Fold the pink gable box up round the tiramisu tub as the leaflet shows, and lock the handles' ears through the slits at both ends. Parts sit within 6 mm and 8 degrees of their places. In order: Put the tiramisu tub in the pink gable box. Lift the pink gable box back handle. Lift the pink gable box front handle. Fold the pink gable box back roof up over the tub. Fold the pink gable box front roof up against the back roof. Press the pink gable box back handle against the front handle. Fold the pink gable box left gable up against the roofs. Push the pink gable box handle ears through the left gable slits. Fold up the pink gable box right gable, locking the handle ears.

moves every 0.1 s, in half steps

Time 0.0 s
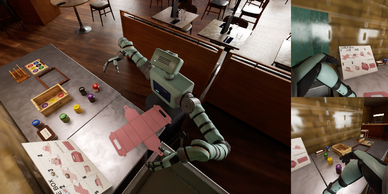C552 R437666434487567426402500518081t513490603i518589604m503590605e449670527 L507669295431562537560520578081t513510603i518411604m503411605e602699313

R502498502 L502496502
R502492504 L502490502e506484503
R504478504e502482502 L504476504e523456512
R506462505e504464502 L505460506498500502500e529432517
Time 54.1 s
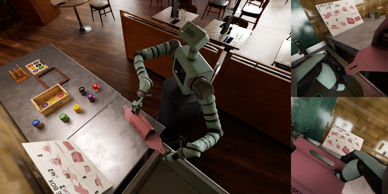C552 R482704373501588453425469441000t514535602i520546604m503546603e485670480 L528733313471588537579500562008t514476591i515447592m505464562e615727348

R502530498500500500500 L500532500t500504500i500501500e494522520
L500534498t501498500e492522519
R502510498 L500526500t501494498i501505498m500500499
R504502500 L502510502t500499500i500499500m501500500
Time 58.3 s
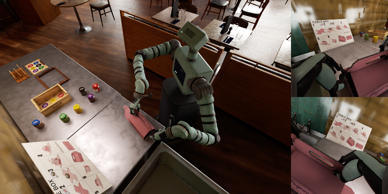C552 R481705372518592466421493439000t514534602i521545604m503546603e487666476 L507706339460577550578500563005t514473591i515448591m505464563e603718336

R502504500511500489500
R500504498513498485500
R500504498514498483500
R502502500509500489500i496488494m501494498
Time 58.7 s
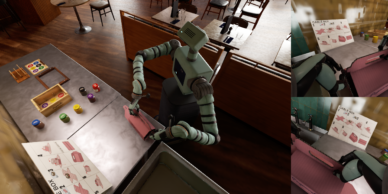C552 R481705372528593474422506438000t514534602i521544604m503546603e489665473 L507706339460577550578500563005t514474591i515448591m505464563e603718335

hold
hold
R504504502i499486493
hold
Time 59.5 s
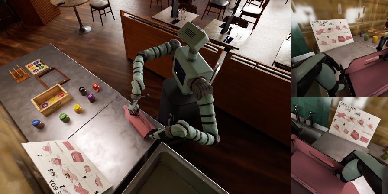C552 R481705372531592477422511438000t513535602i515545603m504546604e490665471 L506706340460577550578500563005t514474591i515448591m505464563e602717335

L493494513
L491494513
R502504502 L491496515
L493496513
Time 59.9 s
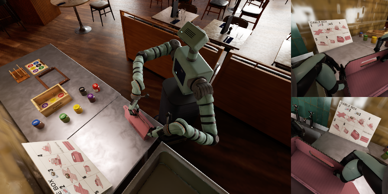C552 R481705372531592477422511438000t513534602i515545603m504546603e490665471 L504705343460577550578500563005t514474591i515448591m505464563e600717334

L495496510
L497496508t501500500
hold
hold
R502500502 L500496504
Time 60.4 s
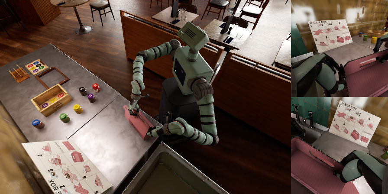C552 R481705372531592478422511438000t513534602i515545603m504546603e490665471 L504705343460577550578500563005t514474590i515448591m505464563e599716334

R502498502t503519491i501488495m500495498 Lt502500501i500500501
Rt501507497i501496498m500498499 L502498504
Rt500499500i501500500m500501500
Ri501501500 L502496504
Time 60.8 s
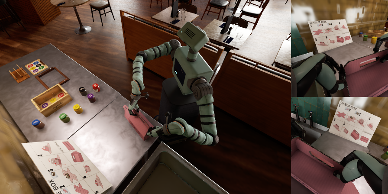C552 R481705372531592478422512438001t512533603i515546603m504547604e490665471 L504705343460577550578500563005t514473591i515448592m505464563e599716334

Rt501499500i499502500m500502500
Rt501498500i499502500m500502500
Rt501493500i499507500m500506500 Lt502500500
Rt500490501i501510501m500508501
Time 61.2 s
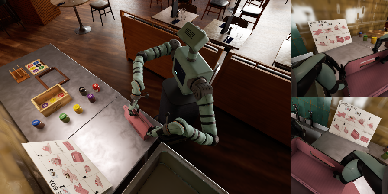C552 R481705371531592478422512438007t513530603i515549603m504550604e490665471 L504705343460577550578500563005t515474591i515448592m505464563e599716334

Ri501507501m500507501
Rt500495501i501504501
R499496506t500496501i502504501m500504501
R488492519498500502500t500491501i502509501m500509501
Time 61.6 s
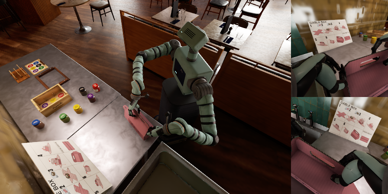C552 R481705372531592478422512438022t513522604i516556605m504557605e490665471 L504705343460577550578500563005t516473591i515448592m505464563e599716334

R475486534496500504500t500490501i502511501m500510501 Lt500499500
R466486545496500504500t500492500i501508500m500508500 Lt499500500
R463490551495500506500
R459494557495500506500e479498556 Lt499500500
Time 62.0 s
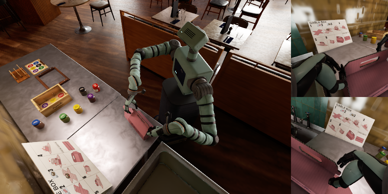C552 R474703380528593475422507438043t513512605i518567605m504567605e485665481 L504705343460577550578500563005t515473591i515448592m505464563e599716334

R456502562497500506500
R456514562499500508500
R457526560499500510500
R459534557501500512500
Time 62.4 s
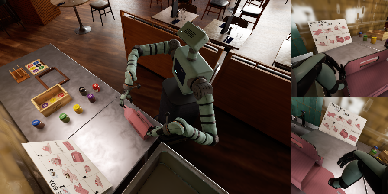C552 R463707393522594473421501438044t513511604i518567605m504568605e481667494 L504705343460577550578500563005t515473591i515448592m505464563e600716334

R463534551503500512500
R479520532501500508500
hold
R502498504
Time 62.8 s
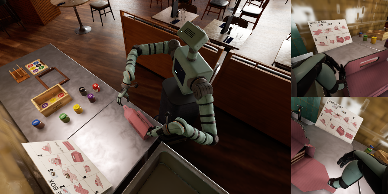C552 R458712400516595473422496438044t513511604i518568605m504568605e479670500 L504705343460577550578500563005t514473591i515448592m505464563e600716334

hold
hold
Rt500497501i499503501m500496498
Rt500491501i498510501m500485491
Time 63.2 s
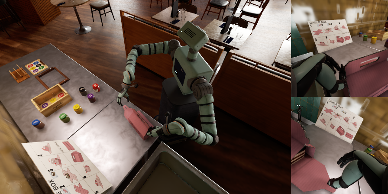C552 R458712400516595474422496438046t513510605i517570606m504565604e479670501 L504705343460577550578500563005t514473591i515448592m505464563e600716334

Rt500484500i496515500m501474476
Rt500482498i496515498m501474465
Ri497512498m502486470
Rm501495482
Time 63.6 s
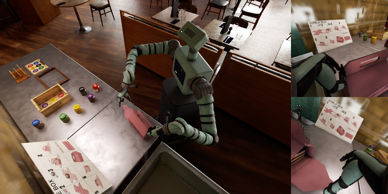C552 R458712400516595474422496438058t512491604i513587604m505537568e479670501 L504705343460577550578500563005t514473591i515448592m505464563e600716334

hold
Rm500499497
Rm500500498
hold
Rt500503501i500496501
R500510504t501509499i500489497
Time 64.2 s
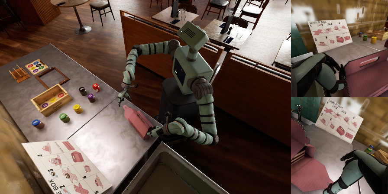C552 R458712400516595474422496438060t512490603i513589604m505537562e479670501 L504705343460577550578500563005t514473591i515448592m505464563e600716334

R497526508t501513495i500484490
R497534512t500514489i500486487
R495536512500500500500t500511488i500491490
R495536512502500498500t499504493i500497496
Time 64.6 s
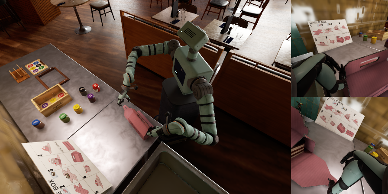C552 R457720402517595474421497438033t513507595i513569592m505537562e479675502 L504705343460577550578500563005t514473591i515448592m505464563e600716334

R497536512t500504496i500499499
R497536512t500502499i500498499
R497534512t500499500i500499500
R497532510t500499500i500499500
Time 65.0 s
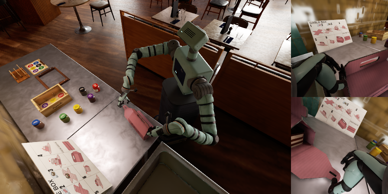C552 R455729404517595475422498438030t513510591i513567591m505537562e480680503 L504705343460577550578500563005t514473591i515448592m505464563e600716334

R499528506500498500500t500504499i501496499m500500499
R502524502t500502499i500501500m500499500
R504518500m500500501
R504510500m500500501
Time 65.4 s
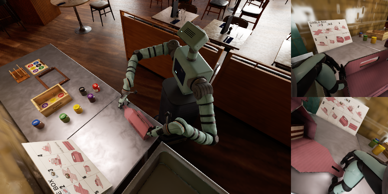C552 R455734404518595475422498437027t513512591i513566591m505536562e480684502 L504705343460577550578500563005t514473591i515448592m505464563e600716334

hold
hold
Rt500504500i500496500
Rt500505500i500495500
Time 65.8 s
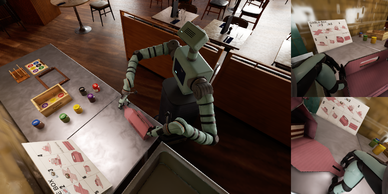C552 R455735404518595475422498437028t513512591i513567591m505537563e480684502 L504705343460577550578500563005t514473591i515448592m505464563e600716334

hold
Ri501495500
Ri501495500
Rt501501500i501495500
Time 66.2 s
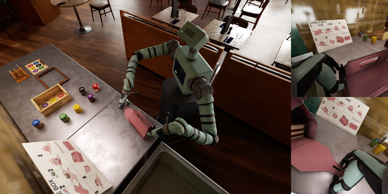C552 R455735404518595475422498437019t513516590i514560591m505537563e480684502 L504705343460577550578500563005t514473591i515448592m505464563e600716334

Rt500497500i500495500
Rt500499500i500499500
Rt500503500i500497499m500500498
Rt500506499i501496498m500500497
Rt500507499i501494498
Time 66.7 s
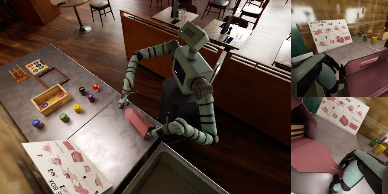C552 R455735404518595475422498437016t514518590i514557591m505537561e480684502 L504705343460577550578500563005t514473591i515448592m505464563e600716334

Rt500507498i501493498m500500497
hold
R502498502t501508498i502491497m500500497
Rt501508497i502490496
hold
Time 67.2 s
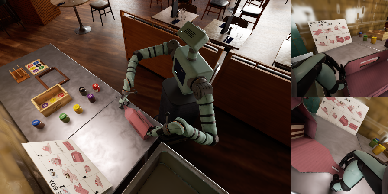C552 R455735404518595475422498437016t514519591i515557592m505537557e480684502 L504705343460577550578500563005t514473591i515448592m505464563e600716334

Rt501509496i502489495m500500497
R502494500
R504478500502502502500
R508458499506502505500t500509497m500501498
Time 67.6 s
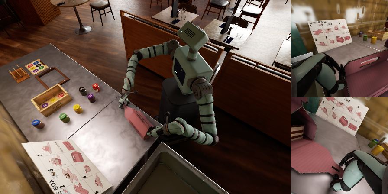C552 R455733404517595476422498438016t514519591i515557592m505537554e480683502 L504705343460577550578500563005t514473591i515448592m505464563e600716334

R513444493510500505500
R517434485509500507500
R522432480509500507500
R524436474511500507500 Li500500499
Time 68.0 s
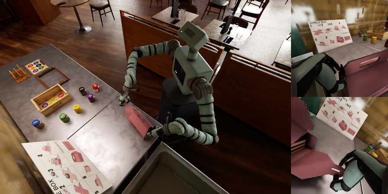C552 R459719400512598484421499438016t513519591i515557592m505538553e480673498 L504705343460577550578500563005t514473591i515448592m505464563e600716334

R529440468511500509500e508446449 Lt501500500
R533444463511500509500
R536452457511500507500 Lt501501500
R540458453509498507500
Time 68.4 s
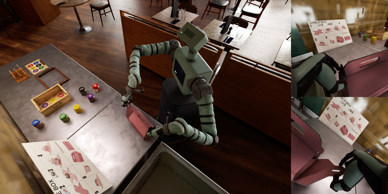C552 R465708392506600492421500438016t513519591i515557592m505538553e483662486 L504705343460577550578500563005t514473590i515448591m505464563e599717334

R540468453507498507500
R538476457507500507500 Lt502500500
R531484467
R524490476502500502500
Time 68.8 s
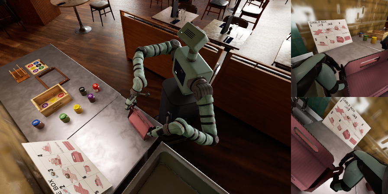C552 R472704383502600497421500438016t513519591i515557592m505538553e488658475 L504705343460577550578500563005t515474590i515448591m505464563e599717334

R517494483
R515494487
R515494487
R513496489t502509496i501489495
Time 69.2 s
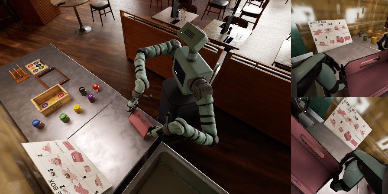C552 R476703379502600498421500438016t513519591i515557592m505538553e491657470 L504705343460577550578500563005t515474590i515448591m505464563e599717334

R508496495 Lt500500501
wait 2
Rt503508497i502490496
Rt501504499i501495499
Rt500499500i500501500
